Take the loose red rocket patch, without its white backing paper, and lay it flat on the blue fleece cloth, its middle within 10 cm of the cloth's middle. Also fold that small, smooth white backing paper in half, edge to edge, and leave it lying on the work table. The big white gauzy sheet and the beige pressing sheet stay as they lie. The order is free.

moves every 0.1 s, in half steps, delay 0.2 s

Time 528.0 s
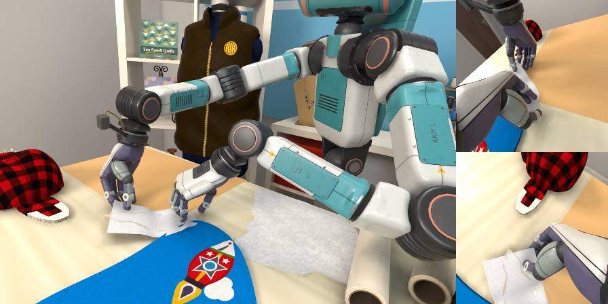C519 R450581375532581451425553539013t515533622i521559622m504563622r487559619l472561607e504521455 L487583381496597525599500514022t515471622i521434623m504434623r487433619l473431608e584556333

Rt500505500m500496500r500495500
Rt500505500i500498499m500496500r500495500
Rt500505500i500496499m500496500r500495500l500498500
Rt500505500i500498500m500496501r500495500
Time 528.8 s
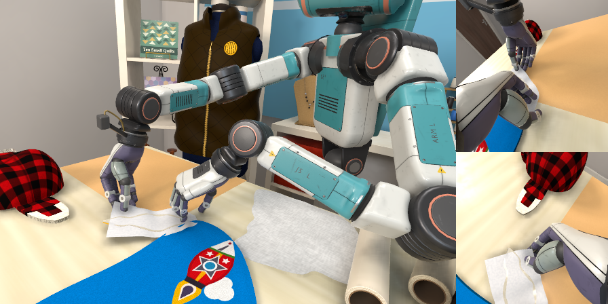C519 R450581375532581451425553539000t515542623i521560622m504554623r487548620l472557607e503521455 L487583381496597525599500514022t515471622i521434623m504434623r487433619l473431608e584556333

Ri500499500m500494499l500495499
Rt500505498i500498500l500495499
Ri500495499
hold
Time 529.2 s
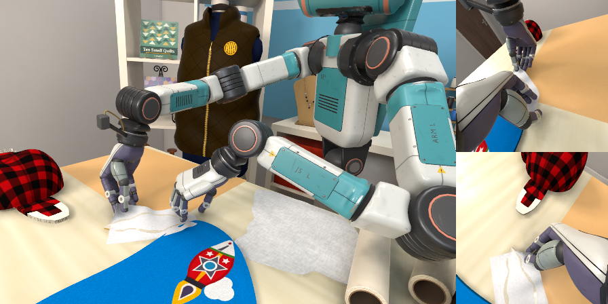C519 R450581375532581451425553539000t515543624i521559622m504552625r487548620l472553607e503521455 L487583381496597525599500514022t515471622i521434623m504434623r487433619l473431608e584556333

Ri500495499
Ri500495499
hold
Ri500495498
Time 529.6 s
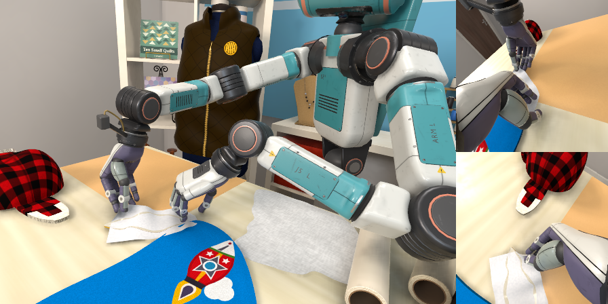C519 R450581375532581451425553539000t515542624i521556621m504550625r487548620l472550606e503521455 L487583381496597525599500514022t515471622i521434623m504434623r487433619l473431608e584556333

Rt500505498
Ri500496499
Ri499505501
Rt500504498
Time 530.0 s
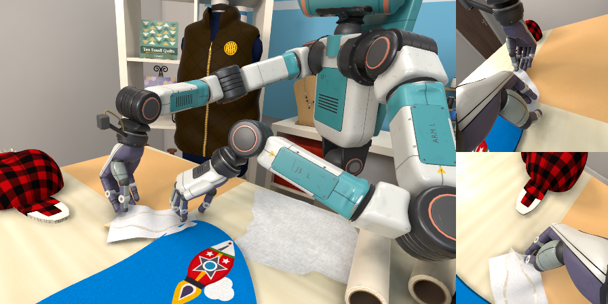C519 R450581375532581451425553539000t515542624i522554621m504550625r487548620l472550606e503521455 L487583381496597525599500514022t515471622i521434623m504434623r487433619l473431608e584556333

Ri499502500
Ri500496499 Lr500500501
Rt499502499i500497500
Ri500502501
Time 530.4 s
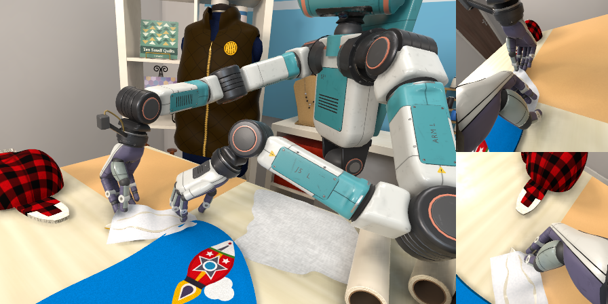C519 R450581375532581451425553539000t516543623i521557622m504550624r487548620l472550606e503521455 L487583381496597525599500514022t515471622i521434623m504434623r487433619l473431608e584556333

Ri500501500
Ri500497499
Ri500497499
Ri500502501 Lr500500499
hold
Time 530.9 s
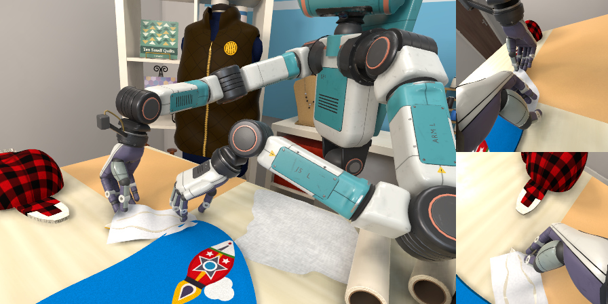C519 R450581375532581451425553539000t515542623i521556621m504550624r487548620l472550606e504521455 L487583381496597525599500514022t515471622i521434623m504434623r488434620l473431608e584556333

hold
Ri500499500
Ri500496499
hold
Ri500496499
Ri500496499 Lr500500501
hold
Ri500495499
